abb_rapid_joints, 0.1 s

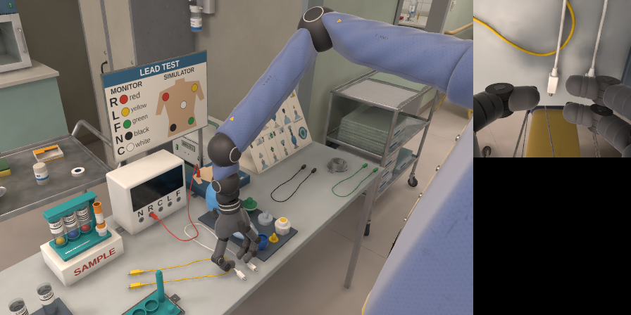R joints 95 11 -129 105 -51 9 -88, 580 23 46, -23 2 -97, -2 -100 -1, 23, tips 0 -24 159, 15 22 160, -15 22 160. Torso joints 810. Base. Camera 31 584 862, 61 -61 -50, -69 -72 2
MoveAbsJ [95.2,11.4,-128.7,105.1,-51.4,8.8,-88.1], vmax, fine, tool0;
g_MoveTo 23.4;
Set_thumb [0.0,-23.7,158.7];
Set_index [15.2,22.2,159.9];
Set_middle [-15.2,22.3,159.9];
Set_torso [809.6];
Set_base [0.0,0.0,0.0];

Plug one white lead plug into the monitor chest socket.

MoveAbsJ [93.8,11.7,-129.0,104.6,-50.6,7.3,-87.9], vmax, fine, tool0;
g_MoveTo 16.8;
Set_thumb [0.0,-18.7,156.7];
Set_index [15.2,19.2,158.9];
Set_middle [-15.2,18.3,158.9];
